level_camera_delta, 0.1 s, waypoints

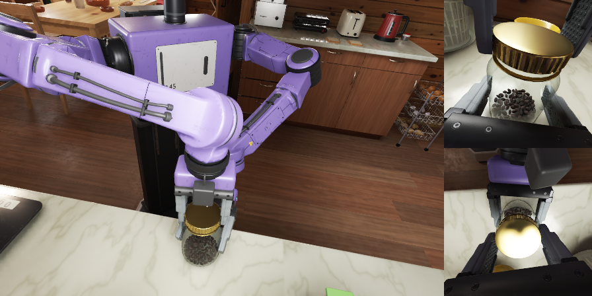R -2 395 299, 0 100 0, 100 0 -3, 68. L -3 479 295, -26 34 -90, -96 1 28, 82. Camera 523, 5 62 79, 100 -9 0

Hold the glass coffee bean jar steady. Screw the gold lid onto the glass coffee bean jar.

R500502500500600500482 L501500500500498500480
